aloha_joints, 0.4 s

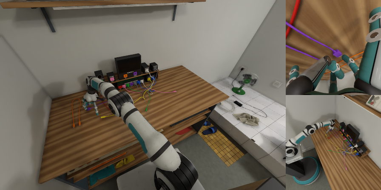R joints -17 68 39 21 69 -82, 767 306 23, -1 34 -94, -3 94 34, 47, tips 0 28 100, 111 -36 129, 20 28 147, -19 27 147, -112 -36 129. Torso joints 582. Base. Camera 20 154 734, 67 -30 -68, -41 -91 0
[-0.300, 1.192, 0.676, 0.363, 1.199, -1.426, 0.30, 0.000, 0.028, 0.100, 0.111, -0.036, 0.129, 0.020, 0.028, 0.147, -0.019, 0.027, 0.147, -0.112, -0.036, 0.129, 0.582, 0.000, 0.000, 0.000]

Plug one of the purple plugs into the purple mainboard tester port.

[-0.303, 1.182, 0.706, 0.352, 1.184, -1.442, 0.31, 0.000, 0.028, 0.099, 0.112, -0.037, 0.130, 0.020, 0.028, 0.147, -0.020, 0.028, 0.147, -0.112, -0.037, 0.130, 0.582, 0.000, 0.000, 0.000]
